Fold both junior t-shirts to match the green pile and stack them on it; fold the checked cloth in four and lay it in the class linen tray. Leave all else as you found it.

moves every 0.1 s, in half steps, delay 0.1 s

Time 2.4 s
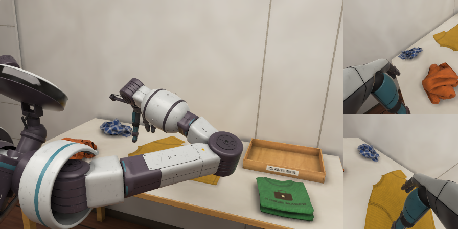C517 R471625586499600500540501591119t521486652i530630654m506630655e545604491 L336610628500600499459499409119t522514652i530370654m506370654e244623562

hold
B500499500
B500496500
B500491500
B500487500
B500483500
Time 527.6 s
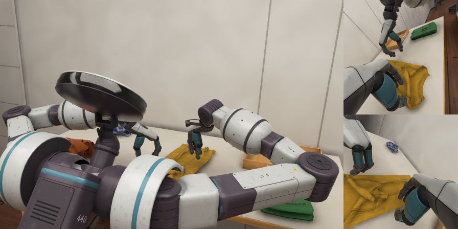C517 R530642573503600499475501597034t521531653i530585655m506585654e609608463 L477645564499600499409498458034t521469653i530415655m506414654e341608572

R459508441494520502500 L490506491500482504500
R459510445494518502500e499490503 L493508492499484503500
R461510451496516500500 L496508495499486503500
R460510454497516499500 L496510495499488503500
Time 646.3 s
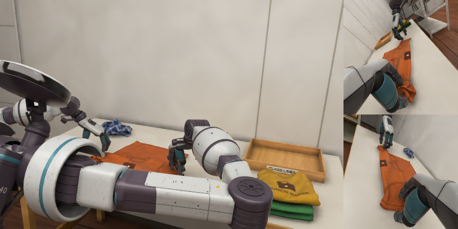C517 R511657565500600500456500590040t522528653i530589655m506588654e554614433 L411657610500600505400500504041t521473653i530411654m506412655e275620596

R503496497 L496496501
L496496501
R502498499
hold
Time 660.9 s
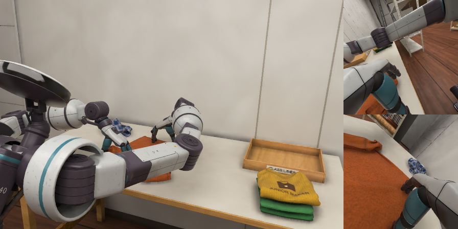C517 R495666662506599512410500544115t522490653i530626654m506625654e517624537 L444651561494598481405500532111t521508653i530377655m506375654e317624612

Rt500501499 L519486542511506496500t500490500i500510500m500510500e512482504
Rt499500500 L520486550513508495500t500490500i500510500m500511500e512484504
Rt500499500 L520488555513508495500t500489500i500511500m500511500e510488503
L521490556511508496500t500495500i500505500m499511500
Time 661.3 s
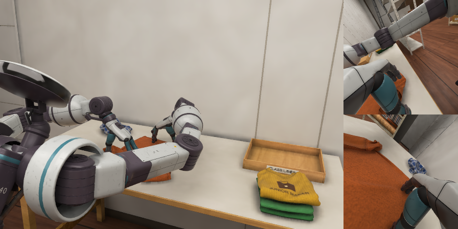C517 R495665662506599512410500544114t521491653i530626655m505625655e517624537 L447648571496599490407500537086t521496653i530390655m506388654e319621613

L521492556511508496500t500496500i500505500m499505500
R503506501 L521494556509508496500t500496500i500503500m500504500
L521496558509508496500
L521500558509508496500t500498500
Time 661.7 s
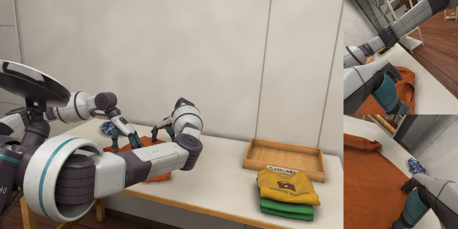C517 R495665662506599512410500544115t522490653i530625655m505625655e517624537 L452646584499600497409500542073t521490653i530396655m506396654e322620613

L520502561507508497500t500493500i500506500m500503500e512496502
Ri500497500 L517506564505508496500t500499500i500501500m499500500e512498502
L519508568504508494500i500499500m500499500
L518512566504510494500m500499500
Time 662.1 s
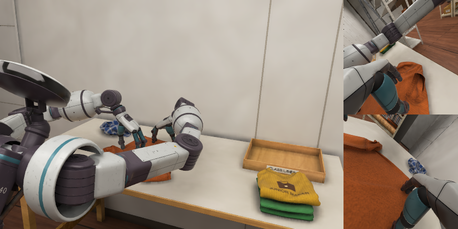C517 R495665662506599512410500544115t522490653i530625655m505625655e517624537 L456647597502600501412501548066t521485653i530399655m506398654e325620614

L517512564504510494500
L516516556503508497500
R502506499 L515518548503508497500e517506500
Rm501501499 L515530537502508499500e517510500
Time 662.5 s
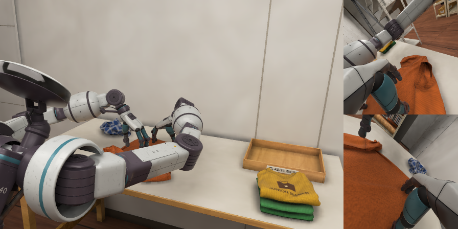C517 R495666662506599512410500544115t522490653i530625654m505625655e517624537 L459650611506600503416503554070t521487653i530397655m506397654e329624614

L514542529502508499500e516518498
Ri500498501 L508552520500506500500e509524496
L503552512e503522497
L499542503498502501500
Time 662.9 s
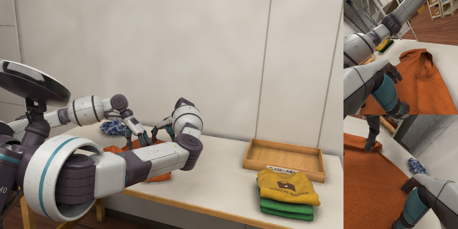C517 R495666662506599512410500544115t522490653i530625654m506626654e517624537 L462659616506600503419504559070t521487653i530397655m506397654e332627613

Rm499500501 L497528499
L497514499501500502500
hold
Ri500499501
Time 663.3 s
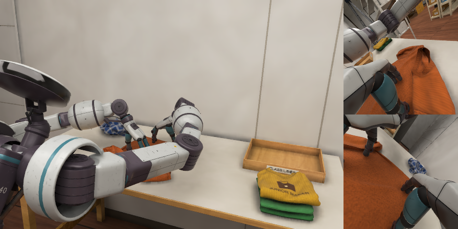C517 R495666662506599512410500544115t522490653i530625655m506626655e517624537 L461664616505600502419503559070t521487653i530397655m506397654e332631613

hold
hold
R501506502 L497502497
L493502492498500501500
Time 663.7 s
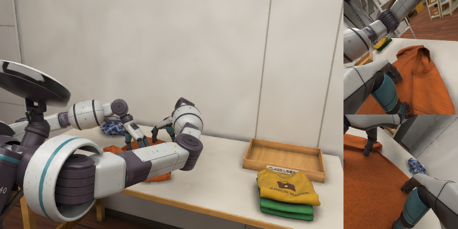C517 R495665662506599512410500544115t522490653i530625655m505626655e517624537 L461664616505600502419503559070t521487653i530397655m506397654e332630613

L487500488
Ri501500500 L481500486
L475502482498500501500
L473502476496500501500
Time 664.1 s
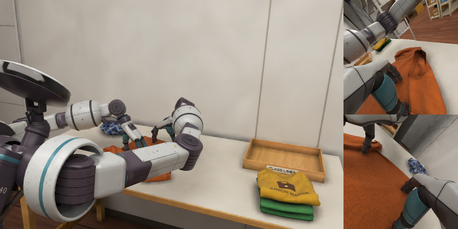C517 R495665662506599512410500544115t522490653i530625655m505626655e517624537 L458664613505600502419503559070t521487653i530397655m506397654e329631612

L472502473496500501500
L470502473496500501500e469498497
L470502473496500501500
Ri500500499 L470500473494500502500
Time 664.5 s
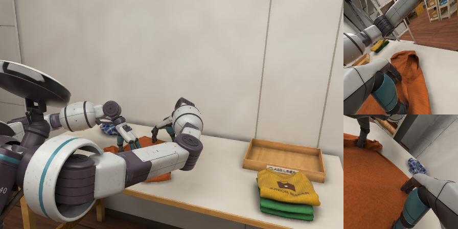C517 R495665662506599512410500544115t522490653i530625655m505626655e517624537 L451664607504600500419504559070t521487653i530397655m506397654e323632612

L470500473
L471502475495500504500
R500504500 L472502473495500504500
L471502471495500504500
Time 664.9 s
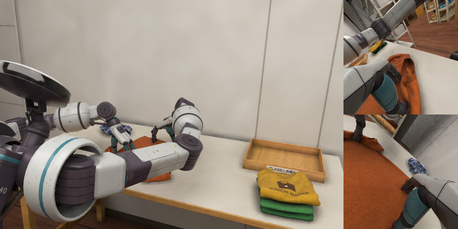C517 R495666662506599512410500544116t522490653i530626654m505626655e517624537 L445664600502600497419504559070t521487653i530397655m506397654e316632610

Ri500500501m501499500 L469502471495500504500e472496494
Rt500501500m501499499 L469500471494500502500t501500500e472494494
R500506500 L468500470494500502500
L468502468493500505500
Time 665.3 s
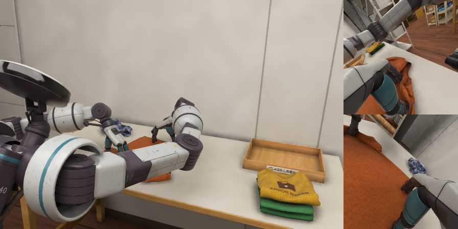C517 R495665662506599512410500544115t522490653i530626655m506625654e517624537 L438664594500600494419504558070t521487653i530397655m506397654e310632609

Ri500499500 L465502467491498506500
L465502467491498506500
L465502467491498506500
R501504502 L466500468491498506500e471494492
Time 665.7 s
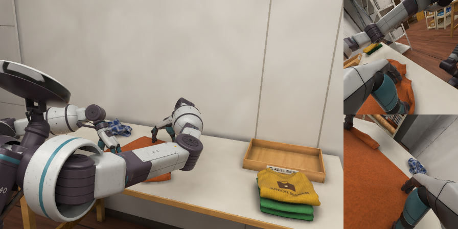C517 R495666662506599512410500544114t522491653i529626654m506625654e518624537 L430664586497599489418504557070t521487653i530397655m506397654e304632607

Rm500500501 L468500470491496506500
R501506502i501498501 L471502471491496506500
L474502472493496505500
L478502477495496504500
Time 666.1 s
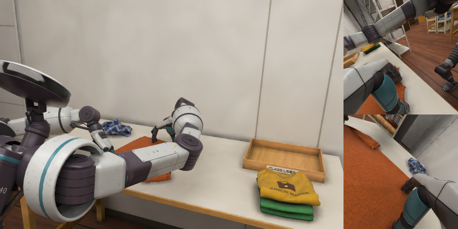C517 R495665662506599512410500544114t522491653i530626655m506625655e517624537 L423664579493598483417504555070t521487653i530397655m506397654e298632605

L484502481495496504500
L490500485496496501500
R500506500 L493490488498496501500
L496480491501494502500
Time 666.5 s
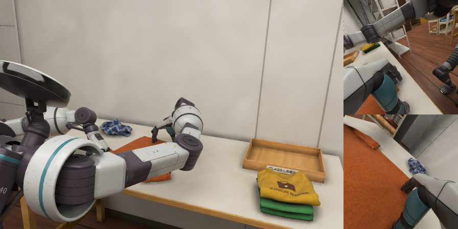C517 R495665662506599512410500544114t522491653i530626655m506625655e517624537 L420664574492598480415504552070t521487653i530397655m506397654e294632604

L499468492501492502500
L499462492501492502500e497474503
Ri500499500 L501460493501492504500e500472506
L502464495501492504500e505476507
